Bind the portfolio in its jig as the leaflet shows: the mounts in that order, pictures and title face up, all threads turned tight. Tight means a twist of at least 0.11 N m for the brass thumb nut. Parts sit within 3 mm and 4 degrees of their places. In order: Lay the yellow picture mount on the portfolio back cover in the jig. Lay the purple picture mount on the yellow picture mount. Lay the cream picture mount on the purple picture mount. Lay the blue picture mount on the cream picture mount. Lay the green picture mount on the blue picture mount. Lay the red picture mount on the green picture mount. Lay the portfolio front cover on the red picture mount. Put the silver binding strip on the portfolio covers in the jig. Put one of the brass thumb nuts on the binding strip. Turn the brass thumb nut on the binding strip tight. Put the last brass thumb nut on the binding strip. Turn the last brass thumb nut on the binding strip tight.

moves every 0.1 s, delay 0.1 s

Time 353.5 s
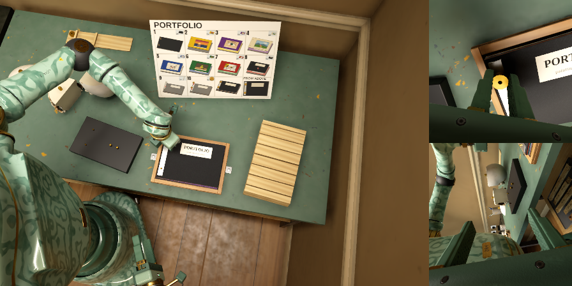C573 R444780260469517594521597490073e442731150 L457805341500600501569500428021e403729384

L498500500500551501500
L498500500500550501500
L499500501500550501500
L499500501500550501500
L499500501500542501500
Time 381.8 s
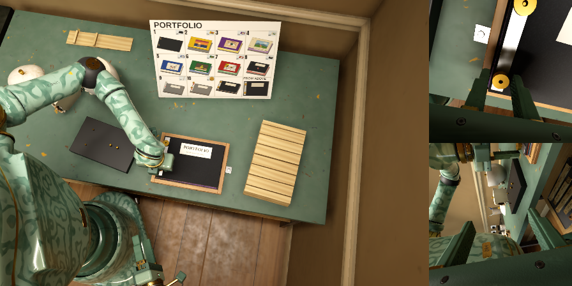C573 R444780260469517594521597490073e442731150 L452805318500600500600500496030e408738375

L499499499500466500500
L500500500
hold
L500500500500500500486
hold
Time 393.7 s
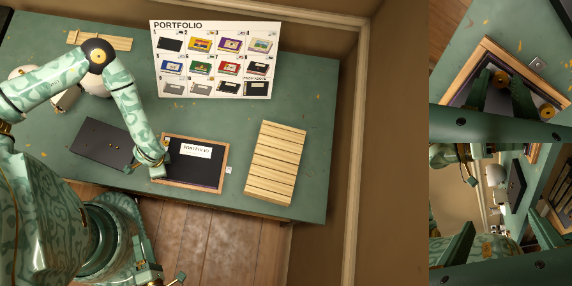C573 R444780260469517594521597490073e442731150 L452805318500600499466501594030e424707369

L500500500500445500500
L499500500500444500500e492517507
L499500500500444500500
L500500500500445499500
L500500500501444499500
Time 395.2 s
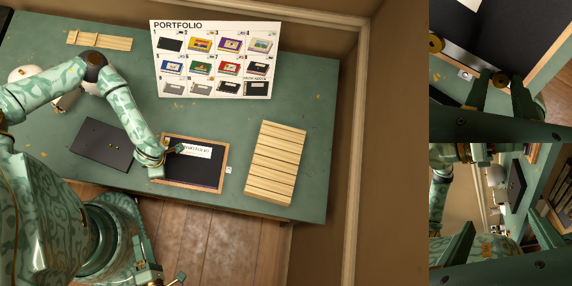C573 R444780260469517594521597490073e442731150 L452805318500600500524500403030e412731376

L500500500501444500500
L500500500501445500500
L500500500500444500500e495509498
L500500500500449499500e499501500
L499500500500468500500
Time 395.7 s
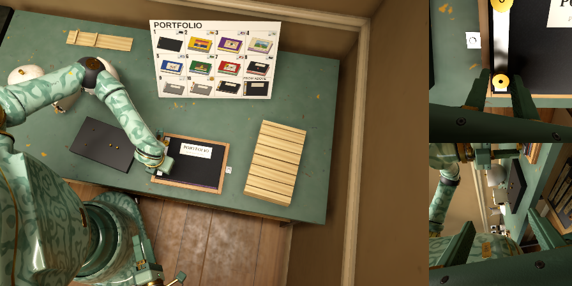C573 R444780260469517594521597490073e442731150 L452805318500600500595500469030e408738375

L499500500500487500500
hold
L500499500500500500481
hold
hold
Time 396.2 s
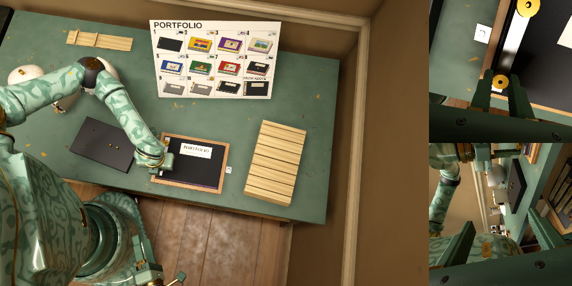C573 R444780260469517594521597490073e442731150 L452805318500600500599500489021e408738375

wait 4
L499499500500520500500
L499499500500540500500
L499499500500549500500
L499499500500550500500
L499499500500550500500
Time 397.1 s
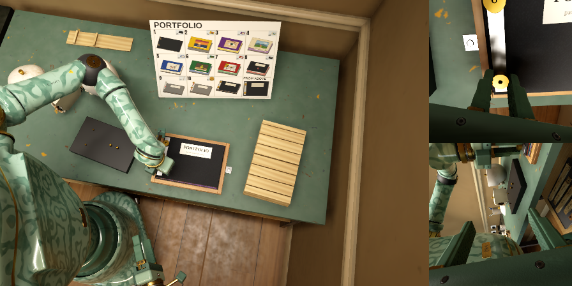C573 R444780260469517594521597490073e442731150 L452805318500600500584500446021e410735375

L499499500500550500500
L499499500500550500500
L499499500500550500500
L499499500500549500500
L499499500500549500500e509482499
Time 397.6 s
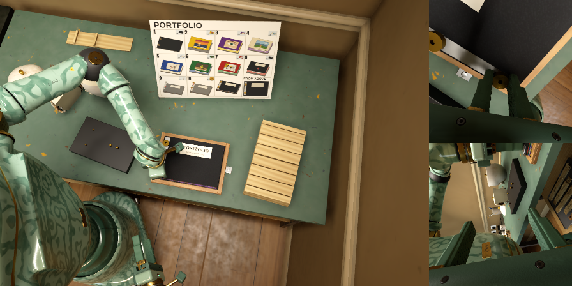C573 R444780260469517594521597490073e442731150 L452805318500600500509500400021e414727375

L499499501500550500500
L499499501500549500500
L499499501500541500500
L499499501500533500500
L499499501500530500500
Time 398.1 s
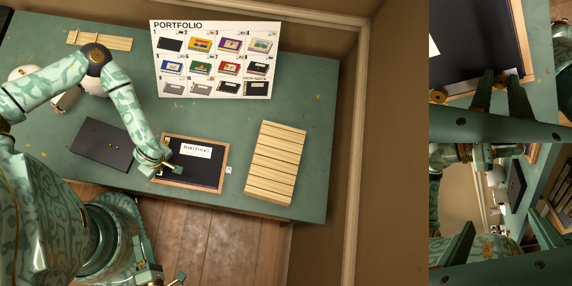C573 R444780260469517594521597490073e442731150 L452805318501600500432500427021e418719374

L499499501500529500500
L499499501500528500500
L499499501500528500500
L499499501500528500500
L499499501500528500500
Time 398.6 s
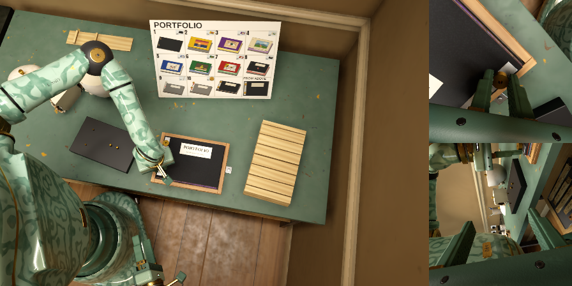C573 R444780260469517594521597490073e442731150 L452805318501600500404501471021e420715373

L499499501500529500500
L500499501501528500500
L500499501501521500500
L500500500500495500500
hold
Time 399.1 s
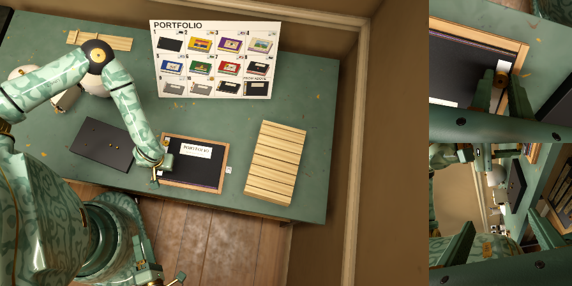C573 R444780260469517594521597490073e442731150 L452805318500600500401500517021e421712372

hold
hold
hold
L499500499499504500500
L499500499499508500500
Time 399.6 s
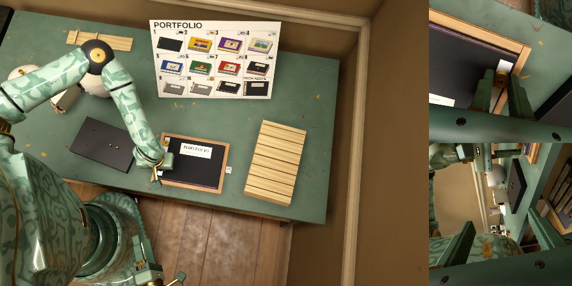C573 R444780260469517594521597490073e442731150 L452805318500600500400500506020e421713372

L499500499500507500500
hold
hold
L500500500500506500500
L500500500500510500500
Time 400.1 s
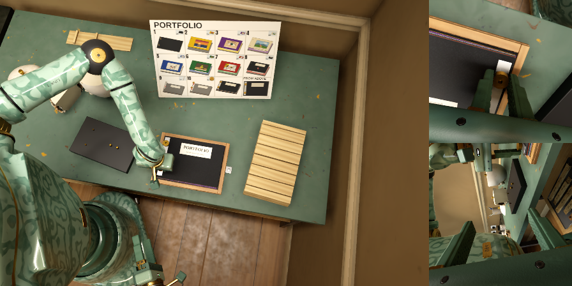C573 R444780260469517594521597490073e442731150 L452805318500600500401500514020e421712372

L500500500500512500500
L500500500500512500500
L500499500500512500500
L500499500500512500500
L500499500500508500500
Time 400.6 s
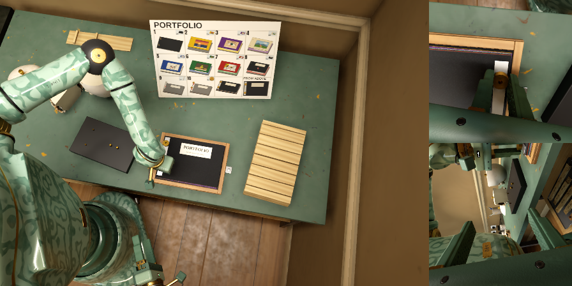C573 R444780260469517594521597490073e442731150 L452805318500600500406500535019e422711371

L500500500500497500500
hold
hold
hold
hold
L500500500500504500500
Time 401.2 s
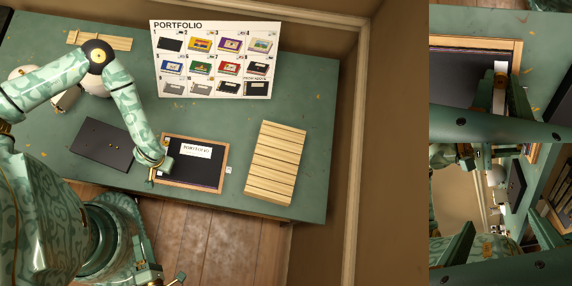C573 R444780260469517594521597490073e442731150 L452805318500600500406500535019e422711371

L500500500500508500500
L500500500500507500500
hold
hold
L500500500500501500521
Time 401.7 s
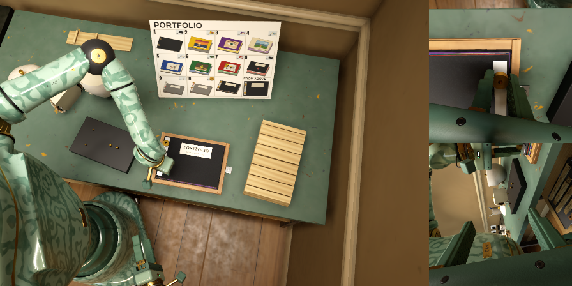C573 R444780260469517594521597490073e442731150 L452805318500600500409500541019e422710371

hold
hold
L499499500
L499497500
L499489500
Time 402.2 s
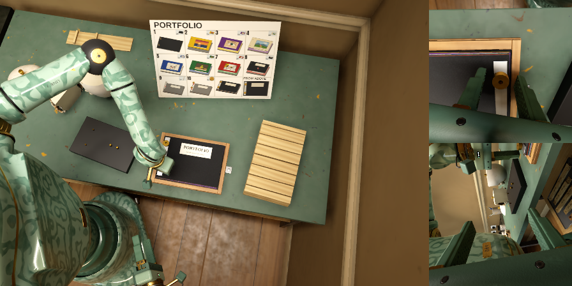C573 R444780260469517594521597490073e442731150 L452805318500600500409500542040e422710371

L499479500500500500508
L497469500
L493465501500500500530
L487461502
L481461504500500500522
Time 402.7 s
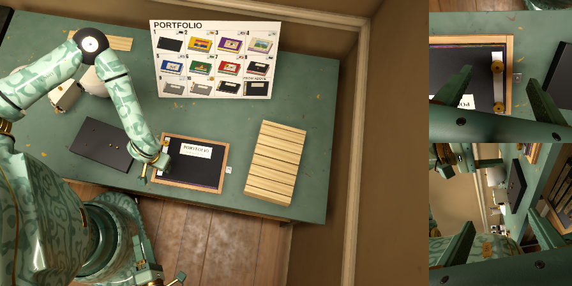C573 R444780260469517594521597490073e442731150 L450792318500600500409500542076e421702374

L479462504
L481466503500500501512
L484473503
L488480502
L493490501
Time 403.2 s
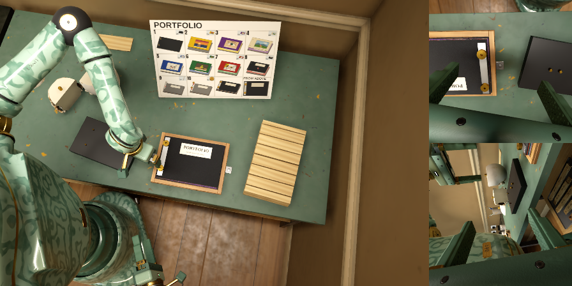C573 R444780260469517594521597490073e442731150 L441774320500600499409500542110e413690380

hold
hold
L500500500
hold
hold
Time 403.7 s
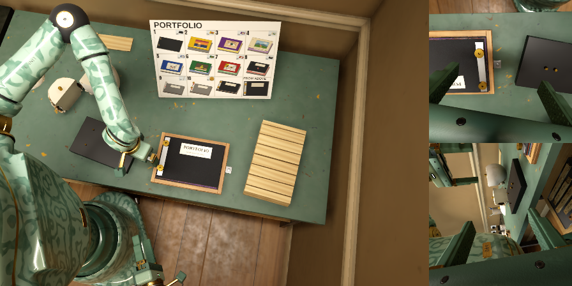C573 R444780260469517594521597490073e442731150 L440773320500600500409500542110e412689381

hold
hold
hold
hold
hold
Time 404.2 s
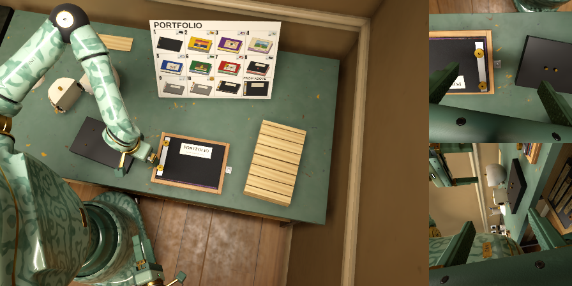C573 R444780260469517594521597490073e442731150 L440773320500600500409500542110e412689381

done
